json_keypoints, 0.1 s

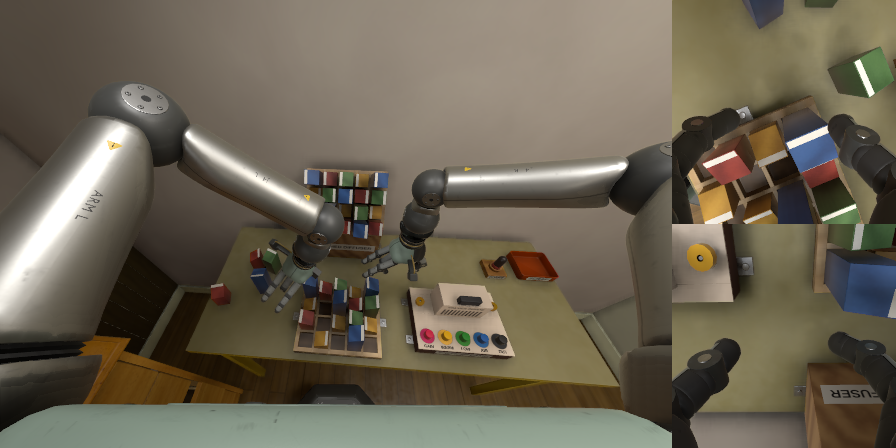R 472 -187 171, 0 0 -100, 0 100 0, 60, tips 0 -40 145, 23 102 129, 0 38 146, -23 102 129. L 454 123 169, 19 32 -93, 86 -51 0, 60, tips 0 40 145, 23 -102 129, 0 -38 146, -23 -103 129. Base. Camera 134 -1 767, 66 0 -75, 1 -100 0
{"right": {"points": [472.6, -186.1, 290.8, 472.4, -226.5, 170.9, 472.5, -146.7, 170.6], "thumb": [0.0, -39.5, 144.6], "index": [23.0, 102.4, 129.0], "middle": [0.0, 38.0, 146.5], "ring": [-23.0, 102.1, 129.4]}, "left": {"points": [431.1, 85.4, 280.8, 488.4, 102.9, 169.4, 419.8, 144.0, 169.3], "thumb": [0.0, 39.9, 145.2], "index": [23.0, -102.0, 129.4], "middle": [0.0, -37.7, 146.1], "ring": [-23.0, -102.6, 129.1]}, "base": [0.0, 0.0, 0.000]}

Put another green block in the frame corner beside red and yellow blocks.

{"right": {"points": [472.7, -186.0, 291.0, 472.5, -226.9, 171.1, 472.6, -146.2, 170.8], "thumb": [0.0, -39.6, 144.7], "index": [23.0, 101.9, 129.4], "middle": [0.0, 38.4, 146.5], "ring": [-23.0, 102.4, 129.2]}, "left": {"points": [444.8, 89.7, 281.4, 497.6, 113.9, 169.1, 423.2, 143.8, 169.1], "thumb": [0.0, 39.8, 145.3], "index": [23.0, -101.9, 129.4], "middle": [0.0, -38.3, 146.1]}, "base": [-0.1, 0.0, 0.000]}
